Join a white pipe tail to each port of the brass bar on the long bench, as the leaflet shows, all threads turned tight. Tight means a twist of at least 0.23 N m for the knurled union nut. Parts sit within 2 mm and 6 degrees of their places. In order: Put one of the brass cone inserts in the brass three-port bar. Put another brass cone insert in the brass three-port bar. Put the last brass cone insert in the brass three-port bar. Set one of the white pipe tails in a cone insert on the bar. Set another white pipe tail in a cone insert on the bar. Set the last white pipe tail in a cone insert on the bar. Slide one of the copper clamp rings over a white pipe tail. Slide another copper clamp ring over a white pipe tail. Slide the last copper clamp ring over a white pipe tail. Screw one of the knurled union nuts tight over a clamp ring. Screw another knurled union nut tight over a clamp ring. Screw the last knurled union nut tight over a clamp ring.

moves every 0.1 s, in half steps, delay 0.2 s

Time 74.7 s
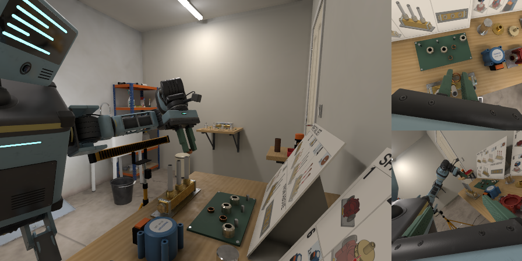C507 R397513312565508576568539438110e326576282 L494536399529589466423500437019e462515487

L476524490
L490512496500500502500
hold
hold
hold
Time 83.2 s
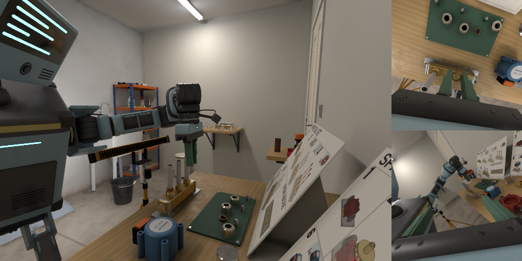C507 R397513312565508576568539438110e326576282 L496546403504600498462500407019e469512473

L480504512502500504500
hold
hold
L500502500
hold
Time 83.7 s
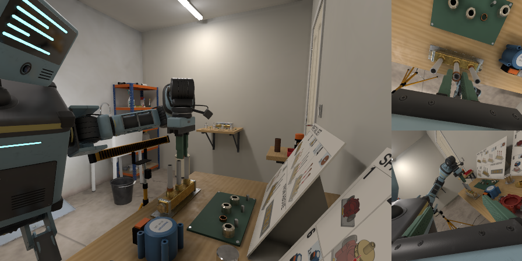C507 R397513312565508576568539438110e326576282 L489543407499600500462500407019e468512477

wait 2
L496504500
L492510498
L494510498
L496506500
L496504502
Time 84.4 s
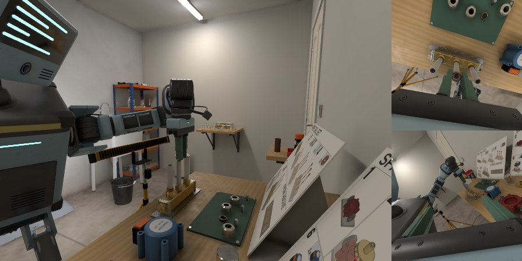C507 R397513312565508576568539438110e326576282 L488544407499600500462500407019e467513477

L492502502500500498500
L494500502498500490500
L498500502494500482500
L500502500492500478500
L500504500492500478500
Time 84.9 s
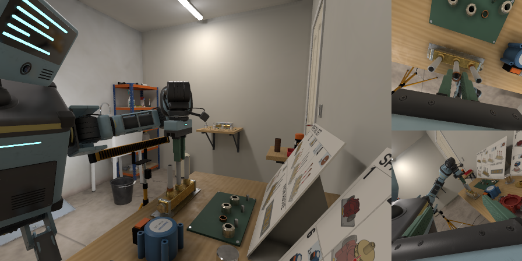C507 R397513312565508576568539438110e326576282 L487545408502600499462500407019e467513479

L500502500494500486500
hold
hold
hold
L502504500498500492500
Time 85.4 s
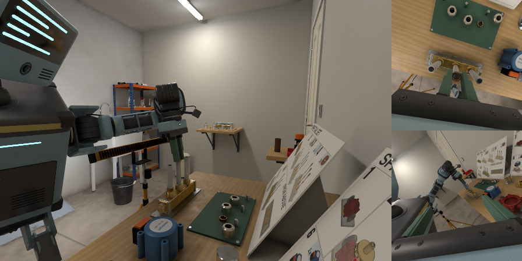C507 R397513312565508576568539438110e326576282 L487546408516598493462500407019e464515483

L502508498494500486500
L502518500494500486500
L500528500
L500542500
L500550500500500498500
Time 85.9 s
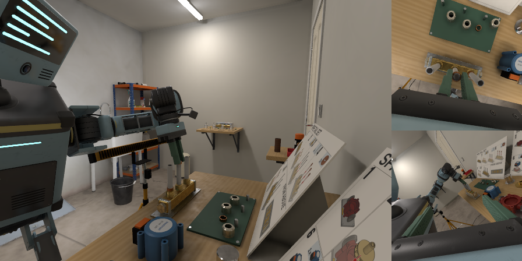C507 R397513313565508576568539438110e326576282 L487548408524596490462500407019e463516486

L500554500
L500552502
L500544500
L500532500
L500518500
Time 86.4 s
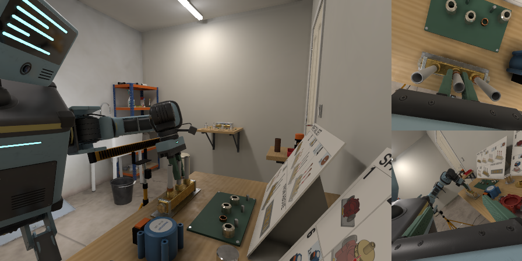C507 R397513313565508576568539438110e326576282 L487562408525596490463500407019e462520488

hold
hold
hold
L500500500500500500510
hold
hold
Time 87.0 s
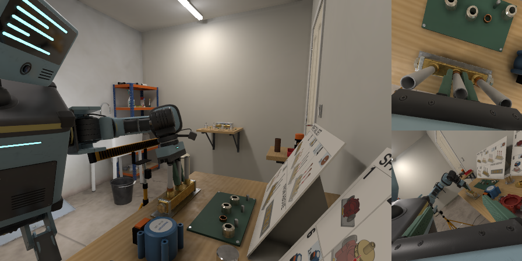C507 R397513312565508576568539438110e326576282 L487565408525596490462500407019e462521489

hold
L500488500
Re498500500 L500470500e502486498
L500446500
L500424500
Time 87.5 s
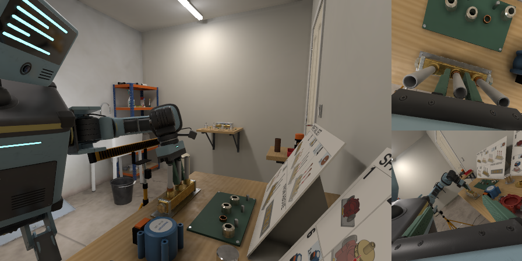C507 R397513312565508576568539438110e326576282 L487563408525596490462500407029e462521489

L502424498
L506438494
L520466480
L541492461500498500500
L559516445e527488450
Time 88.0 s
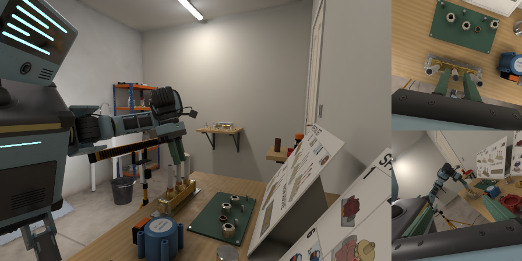C507 R397513313565508576568539438110e326576282 L488546407525596490462500407029e463516486

L569534435500498498500e529492441
L573544433e529498435
L571554435498498498500
L567560441
L563566449498498496500
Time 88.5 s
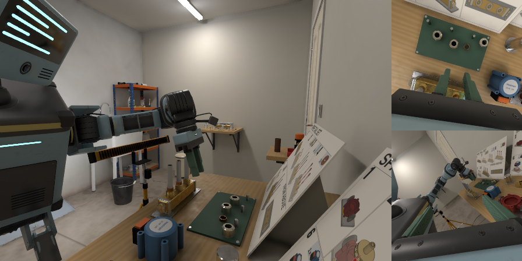C507 R397513312565508576568539438110e326575282 L505553391526596490464500407029e470513471

L551560461
L534550475
L516532488
L506514496
hold
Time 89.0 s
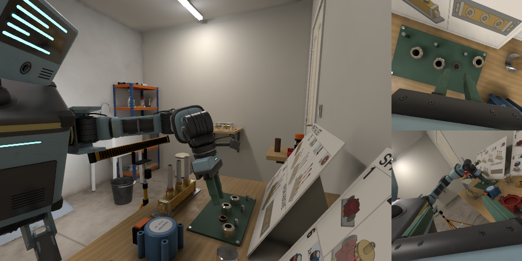C507 R397513312565508576568539438110e326575282 L517568380527596490465500406029e474518458

L500500500
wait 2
L504512500
L508524498
L510538496
L512544496
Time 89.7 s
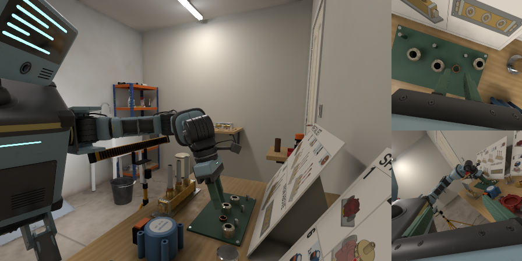C507 R397513312565508576568539438110e326575282 L518570380528596489465500406029e475519457

L512538496e502508492
L508526498
L504512500
hold
hold
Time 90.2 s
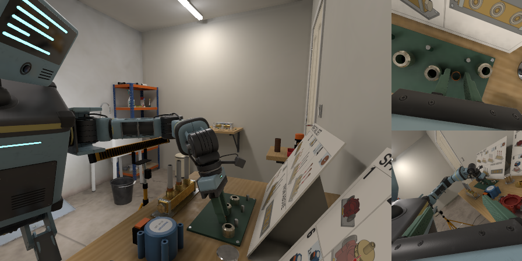C507 R397513312565508576568539438110e326576282 L521579379527596489465500406029e475522455

L500500500
L500500500500498500480
hold
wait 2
L500498500
L498482502
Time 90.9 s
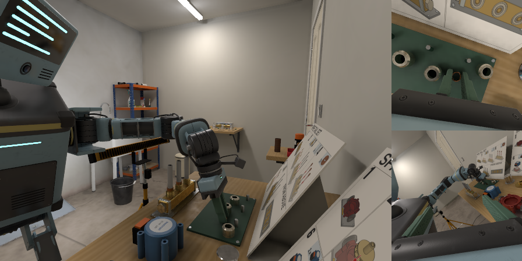C507 R397513312565508576568539438110e326576282 L521580379528596490466500406019e475522455

L496460506502500502500
L486438520502500506500
L475422538504498510500
L465420555504498512500
L457424565506498516500
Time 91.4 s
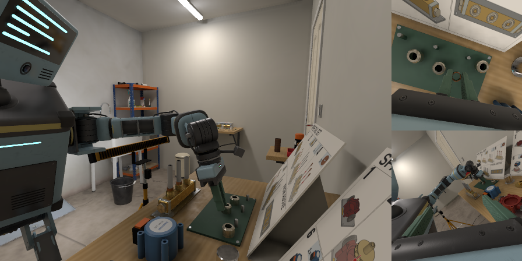C507 R397513312565508576568539438110e326576282 L519570382525596491466500406019e475520457

L453432571506496518500
L451436575506496518500e479478552
L449442579504496516500
L447448581504496516500
L447458581506498514500
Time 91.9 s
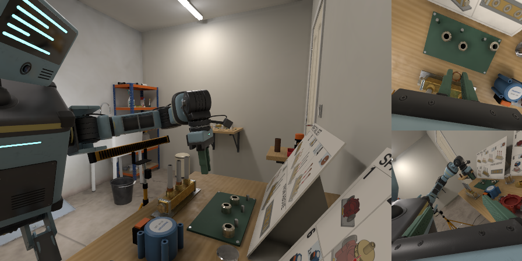C507 R397513312565508576568539438110e326576282 L507551400512599496469500405019e471514469

L451468577506498512500
L463486559502498510500
L477502536
L488506516502500502500
hold
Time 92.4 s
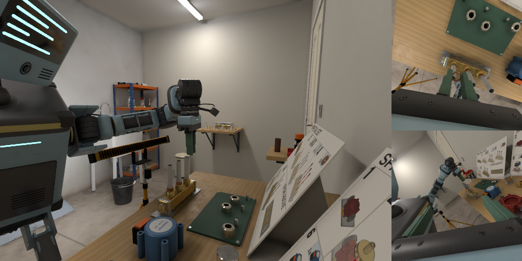C507 R397513313565508576568539438110e326576282 L496542419502600499471499404019e464514484

hold
hold
hold
L496506500
L492510500
L494510500
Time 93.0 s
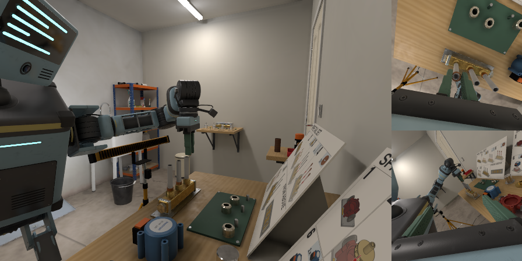C507 R397513313565508576568539438110e326576282 L495543420502600500471500404019e463515485

L498506502
L496504502
L492502502
L494500502496500492500
L498500500494500482500
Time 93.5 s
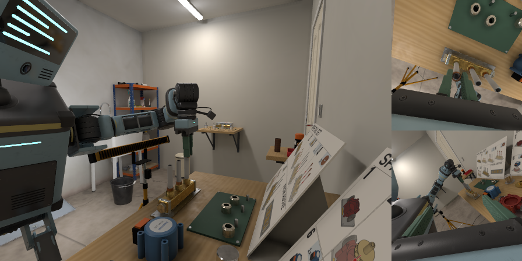C507 R397513312565508576568539438110e326576282 L493545420502600500471500404019e463516486

L500502500494500476500
L500504500494500476500
L500502500496500486500
hold
hold
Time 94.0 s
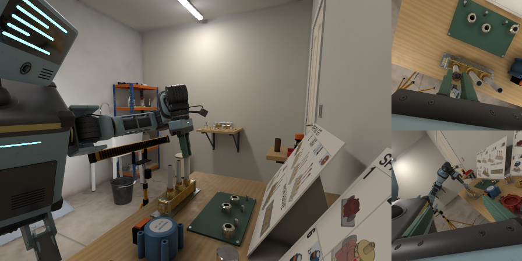C507 R397513312565508576568539438110e326576282 L493546421518598494471500404019e460517491

L502504500498500492500
L502508500496500484500
L500518500496500486500
L500528500498500492500
L500542500
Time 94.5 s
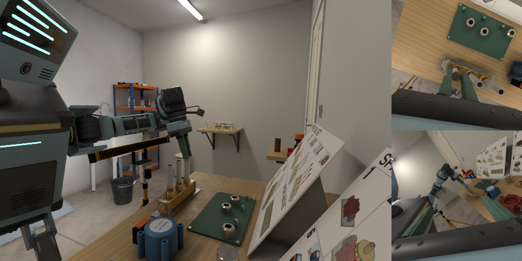C507 R397513313565508576568539438110e326576282 L493547420526596492471500404019e458519494

L500550498
L500554500
L500552500
L500544500
L500534500
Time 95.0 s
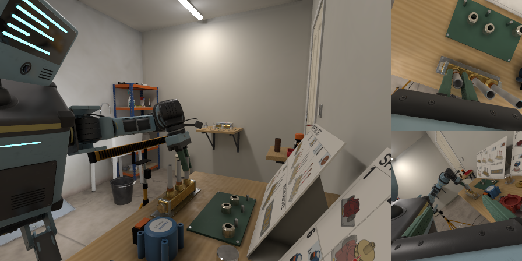C507 R397513312565508576568539438110e326576282 L493559420528596492471500404019e456521497

L500518500
hold
hold
hold
L500500500500500500522
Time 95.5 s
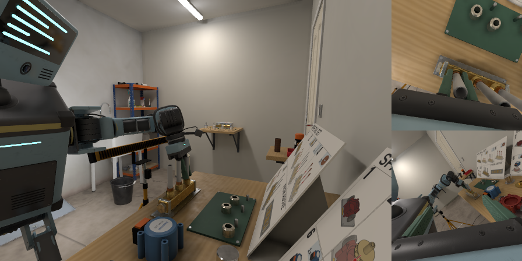C507 R397513312565508576568539438110e326576282 L493565420528596492471500404019e455523498

hold
hold
hold
L500488500
L500468500
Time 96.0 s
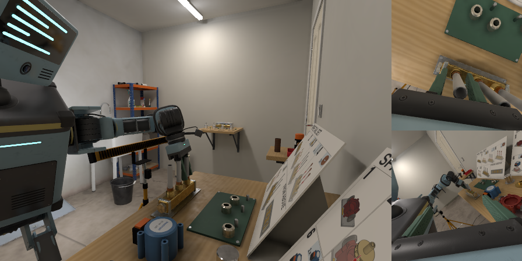C507 R397513312565508576568539438110e326576282 L493565420528596492471500404041e455523498

L500444500
L500422500
L504422496
L508442492500498500500
L522472480500492504500e521480470
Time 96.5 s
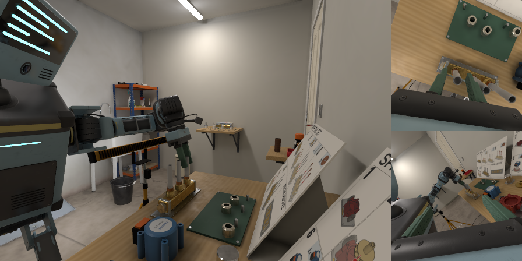C507 R397513313565508576568539438110e326576282 L493551420528596492471500404041e456521496

L539498465502480508500e533476451
L549516455502470510500e539478441
L549524455502466512500
L545526459500464512500
L541530461500464512500
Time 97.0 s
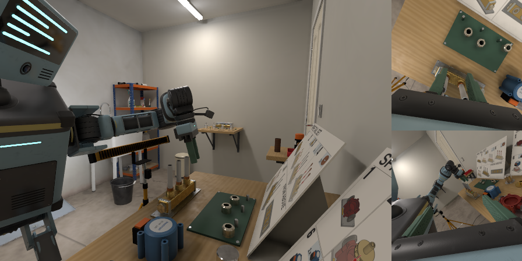C507 R397513312565508576568539438110e326576282 L502548412523597497487500401041e463516485

L539530463498464512500
L537530463498464512500
L537532463496462512500
L539534461496464512500
L539538461496464510500
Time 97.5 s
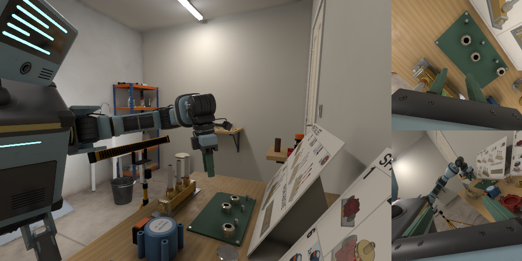C507 R397513312565508576568539438110e326575282 L512556402511599503521500402041e471514469

L541544459494466510500
L535546465494472508500e513506448
L526542474496480506500e507506460
L516526486498490502500e504510478
L506514494
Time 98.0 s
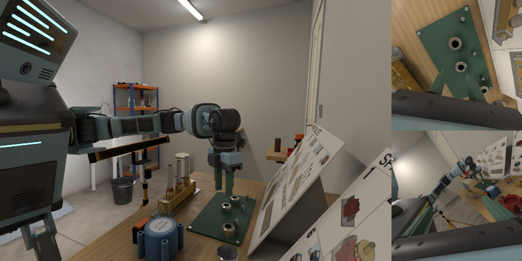C507 R397513312565508576568539438110e326576282 L522567392500600500549500413041e475517453

hold
hold
hold
L500516500
L500534500
L502542502
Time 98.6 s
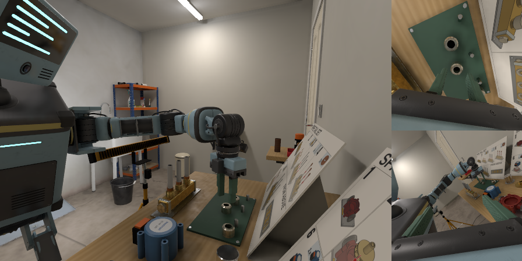C507 R397513312565508576568539438110e326575282 L524570391500600500551500414041e476518450

L502536500
L500522500
hold
hold
hold
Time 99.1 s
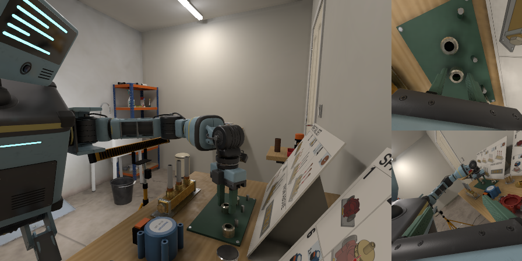C507 R397513312565508576568539438110e326576282 L524578391500600500551500414041e476522451

L500500500500500500479
hold
hold
hold
L498488500
L494470500500498500500
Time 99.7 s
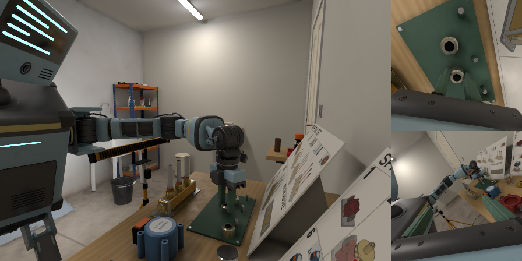C507 R397513312565508576568539438110e326575282 L524578391500600500551500414030e476522451

L478448498500494500500
L456430499500490500500
L438418499500484500500
L428418499500482500500
L420424499500480502500e491470528
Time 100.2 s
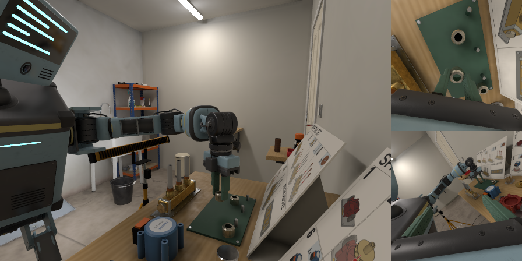C507 R397513312565508576568539438110e326575282 L517566390500600500556500417030e475518454

L416428498500478502500e490466522
L412432498500478502500
L408436498500478502500
L408446498500480502500
L410458498500484502500
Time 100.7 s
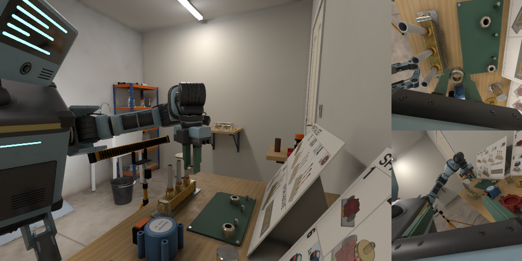C507 R397513312565508576568539438110e326576282 L495547390501600500571499430030e473510461

L424478499500488502500
L450504499
L476514498500496502500
L492510498
hold
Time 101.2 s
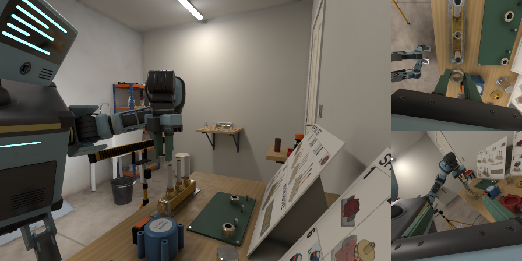C507 R397513312565508576568539438110e326576282 L477541390500600500578500438030e471507464

hold
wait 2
L510500512506500496500
L520502526512500492500
L523510528516500488500
L516522522520500484500
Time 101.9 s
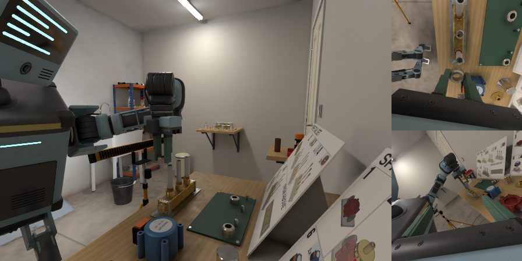C507 R397513312565508576568539438110e326576282 L477541391501600501579500439030e471508464

L510528512518502486500e500488492
L504528504514500490500e498482494
L500520500
L500512500
L502504502
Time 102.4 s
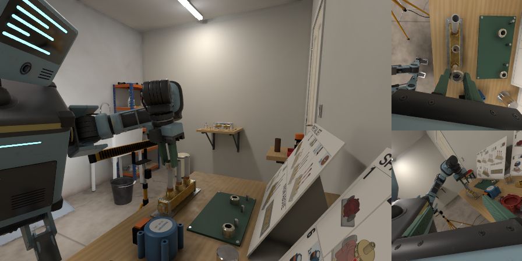C507 R397513312565508576568539438110e326576282 L481547396512598516579500438030e471506463

L502502504
L502502502496500502500
L500504500494500506500
L500506500488500510500
L498508498484500510500
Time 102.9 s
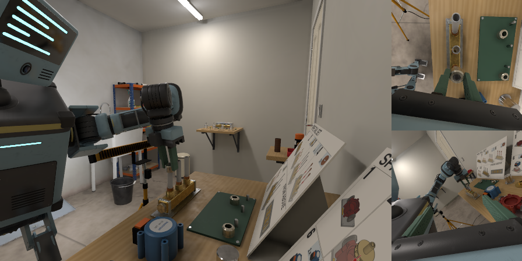C507 R397513312565508576568539438110e326576282 L481548396512598515579500438030e471506464

L498504498488500508500
hold
hold
hold
L500514500494500504506
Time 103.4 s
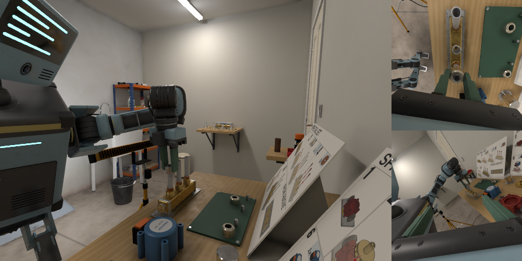C507 R397513313565508576568539438110e326576282 L481550396505600507579500439030e471509467

L500528500490500508500
L498542500490500508500
L498548498492500504500
L500546500
L500536500500504500500
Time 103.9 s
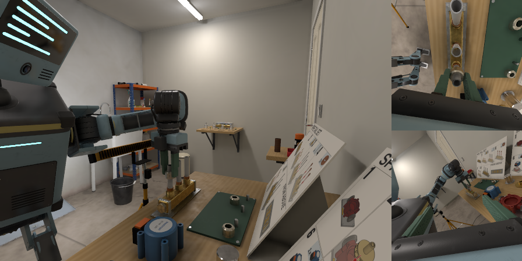C507 R397513313565508576568539438110e326576282 L481555396501600501579500439030e470512470

L500524500500516500500
L500512500500532500500e500498498
L500504500500552500500e500496498
L500502500500568500500
L500504500500574500500
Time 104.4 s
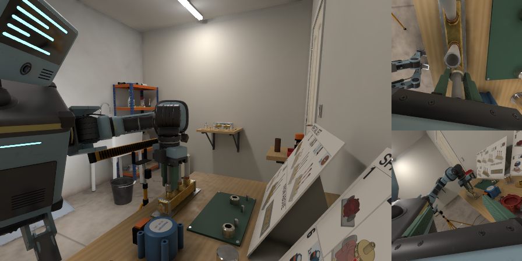C507 R397513312565508576568539438110e326575282 L481564396500600500571500430030e470515472

L500502500500574498500
L500502500500574498500
L500502500500576500500e500500498
L500502500500582500500
L500502500500592500500
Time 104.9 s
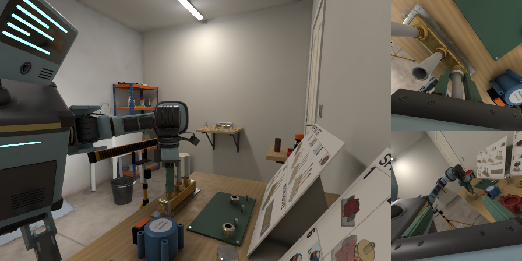C507 R397513312565508576568539438110e326575282 L480564396500600500513500401030e470516472

L500502500502602500500e500500500
L500502500500608500500
L500502500500608498500
L500502500500608498500
L502502500502606500500e500500500
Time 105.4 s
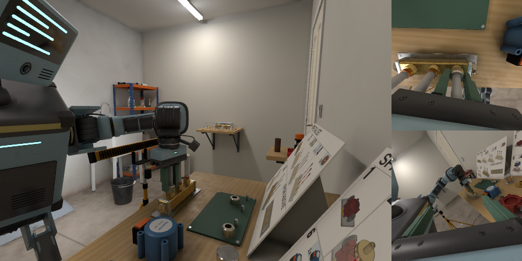C507 R397513313565508576568539438110e326576282 L480565396500600500432500427030e470516472

L502502500502606500500
L502502500500606498500
L502502500500606498500e500502498
L502502500500606498500
L502502500500606498500
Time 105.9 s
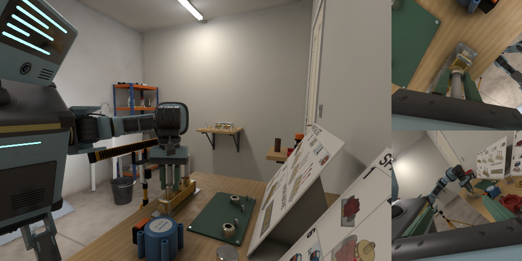C507 R397513312565508576568539438110e326576282 L480565396500600500401500516030e470517472

L502502500500606498500e498498500
L502502500500606498500
L502502500500606498500
L502502500502606500500
L500502500502606500500e500500498
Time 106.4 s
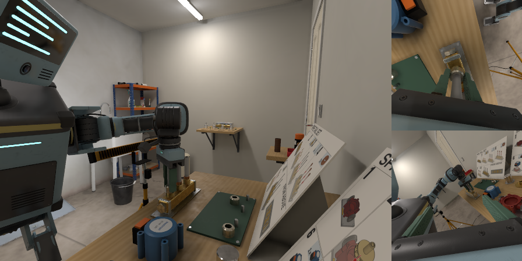C507 R397513312565508576568539438110e326576282 L481565396500600500458500591030e470517472

L500502500500606498500
L500502500500606498500
L500502500502606500500
L500502500502606500500e502500498
L500502500500598500500
